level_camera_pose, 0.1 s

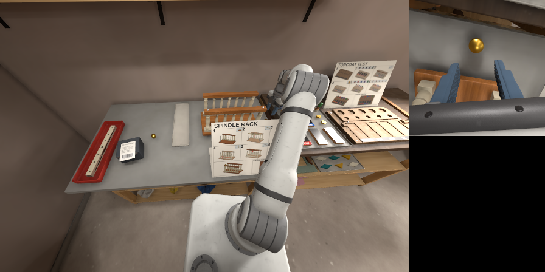R 429 594 674, 0 100 -1, 35 -1 -94, 44. Base. Camera 706, 0 79 62, 100 0 0
R607648419500600499535499406044 B500500500

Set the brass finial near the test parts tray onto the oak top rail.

R608658419500600500524500403044
